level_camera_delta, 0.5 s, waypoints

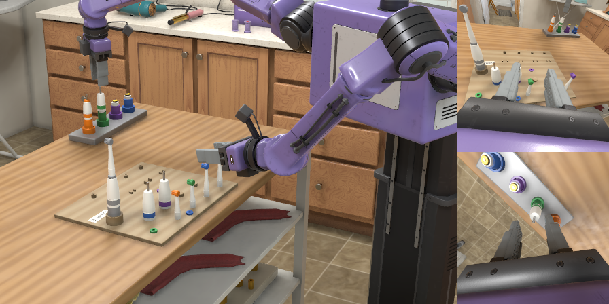R -358 580 1994, -1 99 11, 48 10 -87, 40. L -34 580 1439, -71 25 66, 69 1 73, 42. Base. Camera 742, 0 37 93, 100 0 0

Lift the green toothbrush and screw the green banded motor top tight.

R501505503495367489500 L500500500 B500500500
